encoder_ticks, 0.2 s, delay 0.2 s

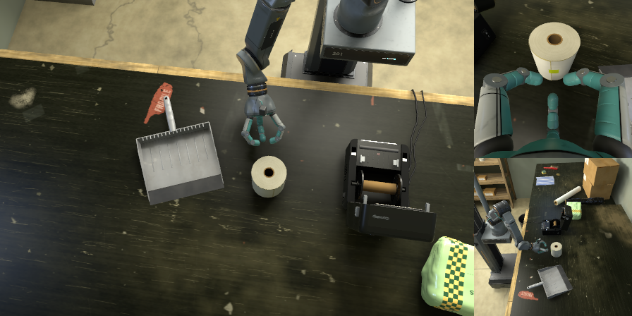R joints 47 43 117 87 57 -53, 556 -259 98, 79 24 -57, -1 -91 -40, 36, tips 0 -26 133, 22 13 132, -22 13 132. Torso joints 520. Camera 987 -227 1226, -31 -9 -95, -14 99 -5
2582,2543,3381,3034,2699,1448,36,0,-26,133,22,13,132,-22,13,132,520

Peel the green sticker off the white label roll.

2566,2558,3373,3063,2688,1450,36,0,-26,132,23,13,132,-22,13,132,520
